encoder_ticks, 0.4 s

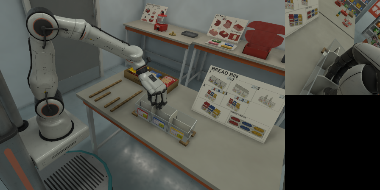R joints 25 2 118 -67 60 79, 470 -340 109, 1 -10 -100, 0 -100 10, 16, tips 21 48 176, 33 85 178, 9 85 178, -14 57 93, -31 56 84. Torso joints 387. Base. Camera -212 -718 723, 67 46 -59, 61 -79 7
2337,2073,3391,1283,2728,2948,16,21,48,176,33,85,178,9,85,178,-14,57,93,-31,56,84,387,0,0,2048

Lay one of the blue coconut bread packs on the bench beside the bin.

2293,2061,3315,1300,2837,2859,66,21,20,177,33,112,178,9,113,178,-14,57,93,-30,55,85,387,0,0,2048
